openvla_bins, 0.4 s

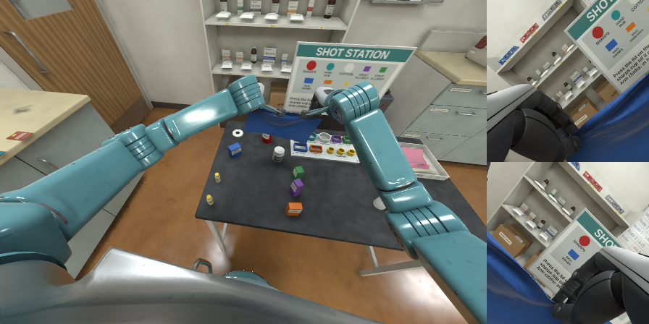R 239 -167 558, 5 29 95, 13 -95 28, 0, tips 16 36 124, 21 50 125, 4 46 125. L 46 -187 576, 5 30 95, -13 95 -29, 2, tips 16 -43 122, 21 -58 125, 5 -62 124. Base. Camera 609, 0 -63 -78

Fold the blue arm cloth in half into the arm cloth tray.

128 128 128 128 128 128 0 128 128 128 128 128 128 128 128 128 128 128 128 128 128 128 0 128 128 128 128 128 128 128 128 128 139 68 128
